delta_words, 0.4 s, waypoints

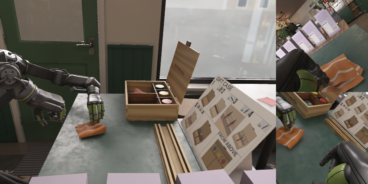R -269 364 595, -9 98 16, 87 0 49, 19, tips 15 23 124, 15 71 126, 6 44 74, -10 41 66, -22 39 59. L -198 514 863, 13 85 -51, -22 52 82, 0, tips 11 -42 125, 20 -45 124, 4 -51 127, -13 -48 121, -28 -49 109. Base. Camera 1347, 1 38 92, 100 -4 0

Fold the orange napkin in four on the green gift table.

R right 0 open 1t500499500i500500500m500500500r500500500l501500500 L left 1 up 1t505490496i500498500m501502497r500495501l500494501 B500500500
